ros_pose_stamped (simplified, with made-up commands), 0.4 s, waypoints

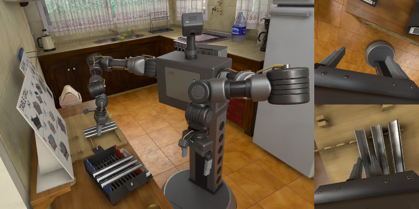R 417 -435 46, 27 -10 -96, -34 -94 0, 23. L 421 279 204, 5 -4 -100, -23 -97 3, 110. Base. Camera 954 646 785, -62 -64 -45, -68 73 -8
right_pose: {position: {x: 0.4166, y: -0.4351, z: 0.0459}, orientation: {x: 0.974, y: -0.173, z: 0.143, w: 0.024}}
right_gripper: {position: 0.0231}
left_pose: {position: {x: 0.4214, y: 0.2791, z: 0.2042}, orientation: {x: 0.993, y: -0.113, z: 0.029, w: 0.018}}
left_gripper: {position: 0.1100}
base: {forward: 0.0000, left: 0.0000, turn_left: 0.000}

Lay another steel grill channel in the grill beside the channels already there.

right_pose: {position: {x: 0.4302, y: -0.4089, z: 0.0970}, orientation: {x: 0.973, y: -0.168, z: 0.156, w: 0.027}}
right_gripper: {position: 0.0001}
left_pose: {position: {x: 0.4214, y: 0.2790, z: 0.2042}, orientation: {x: 0.993, y: -0.113, z: 0.029, w: 0.018}}
base: {forward: 0.0000, left: 0.0000, turn_left: -0.001}
